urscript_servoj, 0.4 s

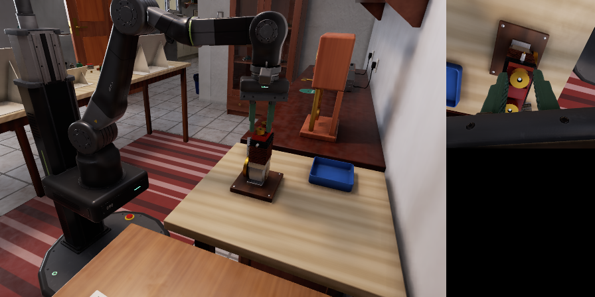R joints -13 37 49 0 94 76, 641 68 192, 0 0 -100, -89 -45 0, 31. Torso joints 258. Base. Camera 871 -540 448, -43 78 -45, 87 49 2
servoj([-0.2291, 0.6404, 0.8548, -0.0017, 1.6433, 1.3329])
rq_move(184)
set_torso([0.258])
set_base([0.000, 0.000, 0.0000])

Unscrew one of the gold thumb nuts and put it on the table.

servoj([-0.2303, 0.6402, 0.8567, -0.0030, 1.6412, 2.1893])
